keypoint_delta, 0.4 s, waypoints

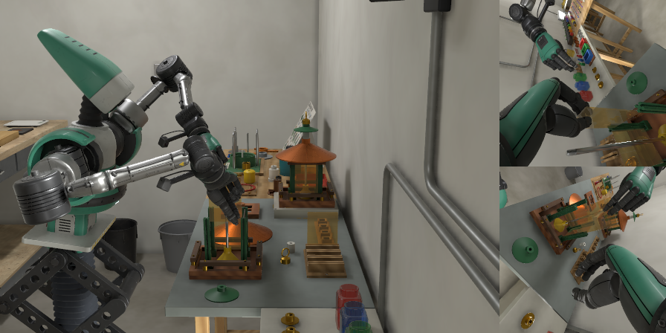R -46 458 1398, 46 88 4, -10 0 100, 19, tips 15 30 125, 23 64 126, 6 64 125, -10 40 66, -21 40 60. L -89 433 1633, 51 86 -8, -1 9 100, 0, tips 15 -39 125, 24 -52 126, 7 -54 125, -10 -42 57, -21 -41 52. Base. Camera 700, 0 23 97, 100 1 0

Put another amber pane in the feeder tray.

R500500500501500495500500504t500500500m500500500r500500500l500500500 L501565499498500501500500501t502492498i498506498m500503499r500500500l500500500 B500500500
